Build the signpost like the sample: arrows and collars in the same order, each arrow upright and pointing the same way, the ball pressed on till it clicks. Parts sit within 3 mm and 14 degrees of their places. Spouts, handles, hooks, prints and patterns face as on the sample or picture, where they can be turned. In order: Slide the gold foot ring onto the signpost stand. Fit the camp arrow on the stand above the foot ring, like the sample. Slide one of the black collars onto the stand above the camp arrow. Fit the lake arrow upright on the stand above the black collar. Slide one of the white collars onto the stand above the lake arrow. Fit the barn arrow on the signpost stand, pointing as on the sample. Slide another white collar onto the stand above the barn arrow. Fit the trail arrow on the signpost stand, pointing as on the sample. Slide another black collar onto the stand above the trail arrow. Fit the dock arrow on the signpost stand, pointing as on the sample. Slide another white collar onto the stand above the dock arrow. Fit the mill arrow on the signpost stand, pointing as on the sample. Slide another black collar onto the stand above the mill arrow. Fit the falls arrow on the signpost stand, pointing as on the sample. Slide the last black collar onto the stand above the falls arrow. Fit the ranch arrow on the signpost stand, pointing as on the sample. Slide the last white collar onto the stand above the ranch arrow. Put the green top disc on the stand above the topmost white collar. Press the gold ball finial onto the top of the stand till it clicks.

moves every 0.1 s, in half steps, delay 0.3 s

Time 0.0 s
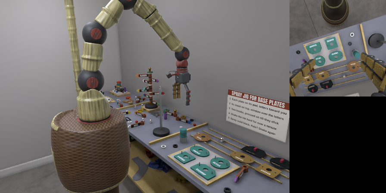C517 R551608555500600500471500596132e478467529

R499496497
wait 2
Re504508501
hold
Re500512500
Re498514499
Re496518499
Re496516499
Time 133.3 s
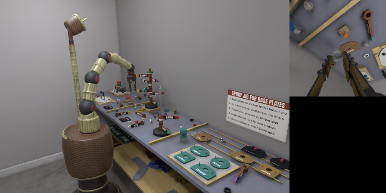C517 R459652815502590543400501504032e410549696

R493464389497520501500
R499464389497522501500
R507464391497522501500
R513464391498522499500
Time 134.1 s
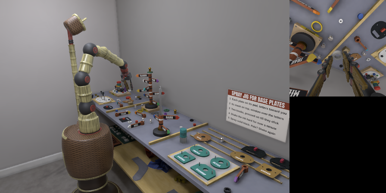C517 R457638770515590541406500534032e392534659

R539462397498524499500
R540460397498524499500
R544460399496522499500
R548460400496522499500
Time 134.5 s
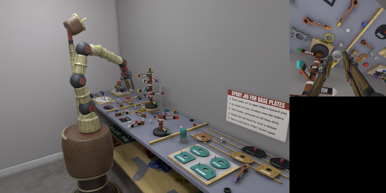C517 R463630748520590538413499549032e384533646

R552462401498522499500
R552462401498524499500
R552462401498524499500
R552460401498522499500
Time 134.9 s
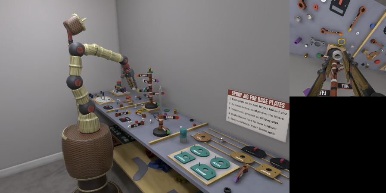C517 R471624730526590535420499560032e377533640

R552460401498522499500
R552460401498524499500
R552462401498524499500
R552462401498524499500
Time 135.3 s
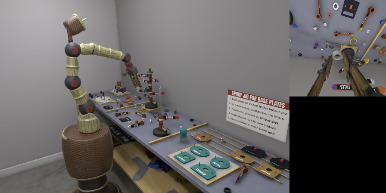C517 R483615707531590530432499573032e371533639

R554460402496524499500
R554460400496526499500
R554460400498528499500
R554460402498528499500
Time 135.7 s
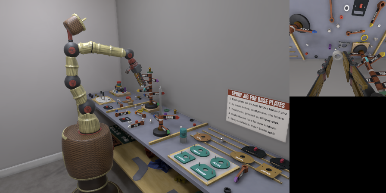C517 R492609689535590525444499583032e370532641

R552462401498528499500
R554460402498530499500
R554460402498532499500
R554460402498532499500
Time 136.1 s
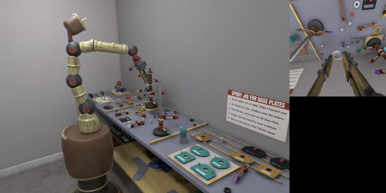C517 R505600667539591517462499593032e375531644

R553462405498530499500
R547466418498528499500
R535472434498524499500
R522488457499516497500
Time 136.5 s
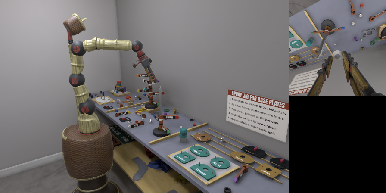C517 R516592647541591508483499599032e384531645

R512502476499508497500
hold
R501500498
R498498499
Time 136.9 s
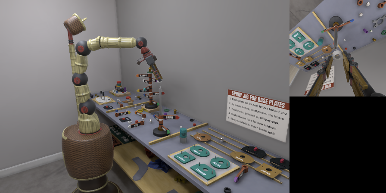C517 R522589635542591502497499600032e389531644

hold
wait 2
R497496501
hold
R497498501
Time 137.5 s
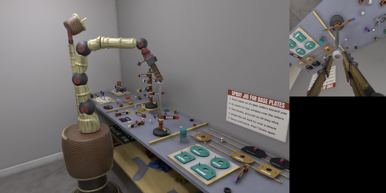C517 R523589634543590501498500600032e390531644

hold
hold
hold
R498510499
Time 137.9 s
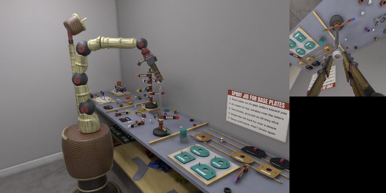C517 R523589634543590501498500600032e390531644

R498526499
R498534499
R498532499
R496532499
R496532499
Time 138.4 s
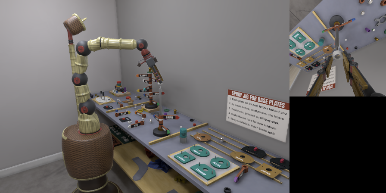C517 R523593634543590501498500600032e390531644

R498532499
R498534499
R496552499
R496570499
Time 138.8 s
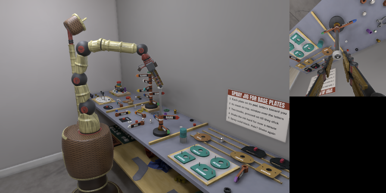C517 R523601634543590501498500600032e390531644

R498588499
R498594499
R498596499
R496596499500500500500
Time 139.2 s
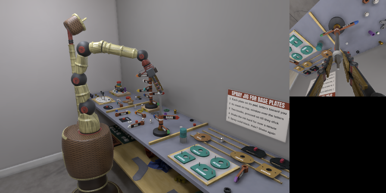C517 R523614634543590501498500600032e392532644

R496592499
R496586499
R497570501
R496554501
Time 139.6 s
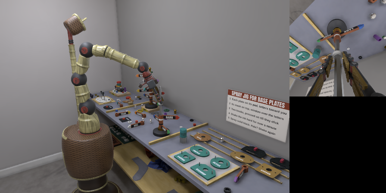C517 R523635634542591501498500600032e398534643

R496534499
R496520499500500500514
R498508499
hold
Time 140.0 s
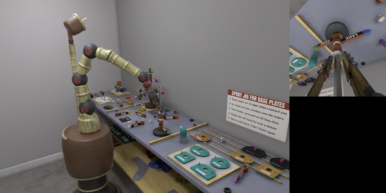C517 R523650634542591501498500600032e403536643

hold
hold
hold
hold
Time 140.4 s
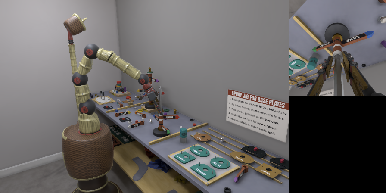C517 R523652634542591501498500600032e404537643

hold
hold
hold
R485486500
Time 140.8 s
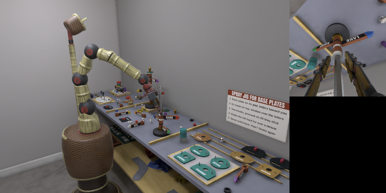C517 R523652634542591501498500600046e404537643

R468472501500498500500
R444454505500494500500
R424444514500488500500
R420450527500476500500
R425464537500466500500
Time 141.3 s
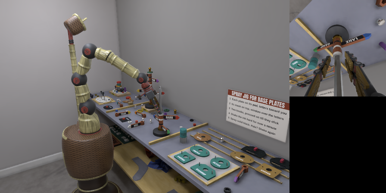C517 R517647635542591502496500600046e396535643

R441484542501462503500
R455496544501462503500
R463504545501460503500
R465506546502460501500
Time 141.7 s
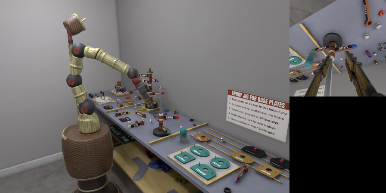C517 R503639641542590509479501598046e382534645

R465506544502462501500
R465506544500462500500
R465506544500460500500
R465506544502460501500
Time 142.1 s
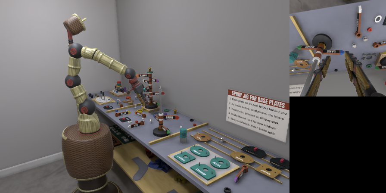C517 R496641650538590520452500588046e376534645

R465504544502462501500
R465506544502462501500
R465506544502462501500
R466506542500462500500
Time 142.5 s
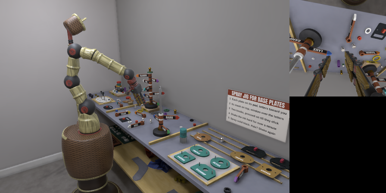C517 R488642660531590530429500571046e374535645

R466504542500462500500
R466504542502460501500
R466504542502462501500
R466506542502462501500
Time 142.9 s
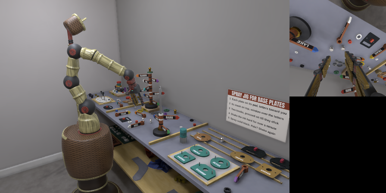C517 R481644671520591537411501545046e374535645

R464506541500462500500
R466506542500462500500
R466506542502462501500
R466506542502462501500
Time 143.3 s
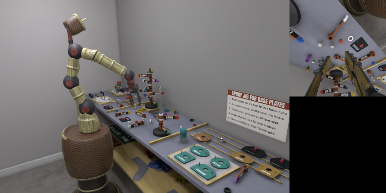C517 R474646680509591541402501519046e376536644

R464504541502462501500
R464504541502460501500
R467504540502460501500
R467506540500462500500
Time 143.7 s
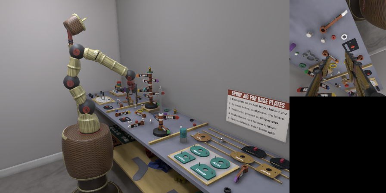C517 R467648690497591542400501491046e379536644

R464506541500462500500
R464506541502462501500
R467504540502462501500
R467504540502462501500
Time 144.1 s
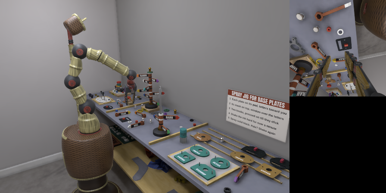C517 R459650699485591539407501463046e383536645

R467504540502462501500
R467506540502462501500
R467506540502462501500
R467504540502462501500
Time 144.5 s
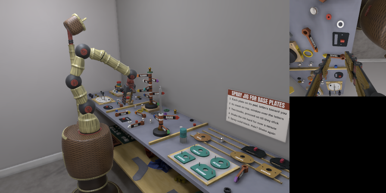C517 R453651708474591533421500438046e388536647

R467504540502462501500
R465506539500464500500
R467506540500464500500
R467506540502462501500
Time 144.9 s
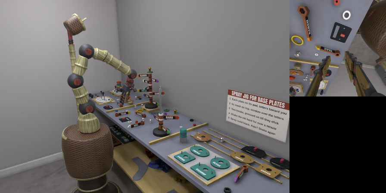C517 R447653716467591526439500421046e392537650

R465512539502462501500
R462524541502464501500
R459548537502466501500
R459568531501470503500
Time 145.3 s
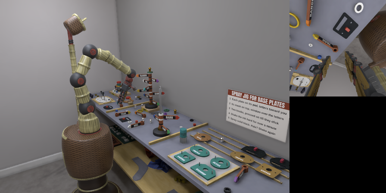C517 R439656726461591514467500406046e398538658

R467572519502480501500
R478564510502492501500
R485544500502498501500
R490526497
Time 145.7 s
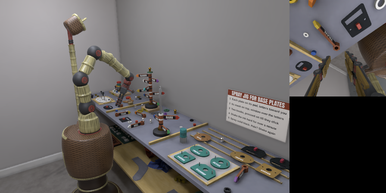C517 R431669734458591505488500401046e404543668

hold
R498500499
R501496498501500498500
hold
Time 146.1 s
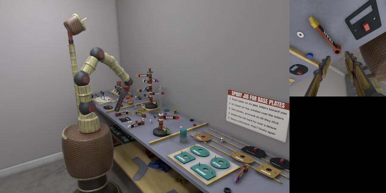C517 R429676734457590505489500401046e406545671

R499498497
R496508499
R496518501
R492532500
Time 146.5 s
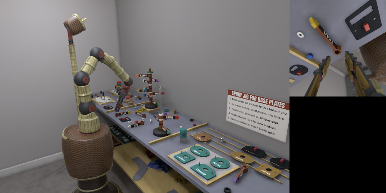C517 R429676734458591505489500401046e406544671

R490540499
R490538499
R494528500
R494518498
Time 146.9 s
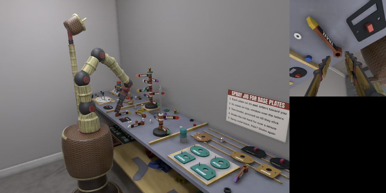C517 R428683735458591505489500401046e408547674

R497510497
R499504497
hold
R498496499
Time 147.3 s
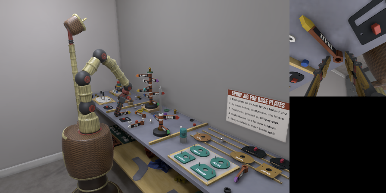C517 R427688735458591505489500401046e410549677

R499496497500498500475
R499496497
hold
hold
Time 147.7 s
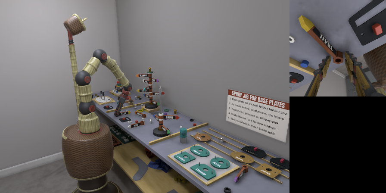C517 R427688735458591505490500401046e410549677

hold
hold
hold
hold
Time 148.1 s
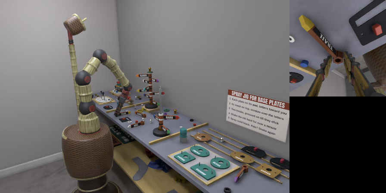C517 R427688735458591504490500401031e410549677

hold
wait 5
R503480497
R508460496500502500500
R514430494500506500500
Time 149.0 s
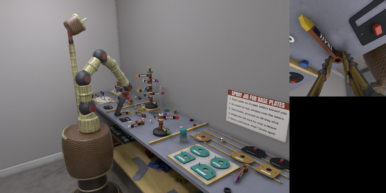C517 R427688735458591504490500401030e410549677

R519410491500512500500
R521408488500522500500
R519420485500532500500
R517440486499536502500
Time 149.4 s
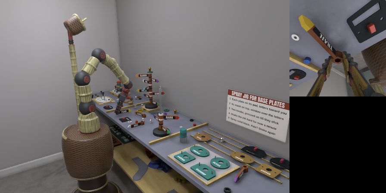C517 R429678734458591506487501401030e405544670

R514456488499538502500
R511468487500538500500
R509474484500538500500
R507478485500538500500
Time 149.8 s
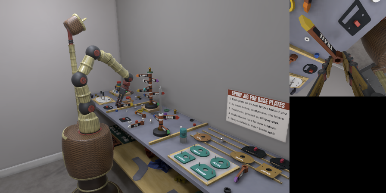C517 R433663732460590516464501407030e399540660

R507484485498538499500
R506488487498538499500
R507490485500538500500
R507490485500538500500
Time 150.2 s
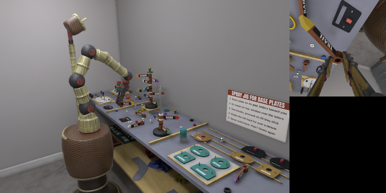C517 R435659729466590526439501421030e392538653

R507492485501538498500
R507492485501538498500
R507492485500538500500
R507492485500538500500
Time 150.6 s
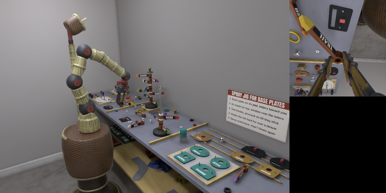C517 R437657727475590534419500441030e386537647

R507494485498538499500
R507492483498538499500
R507492483500538500500
R509492484500538500500
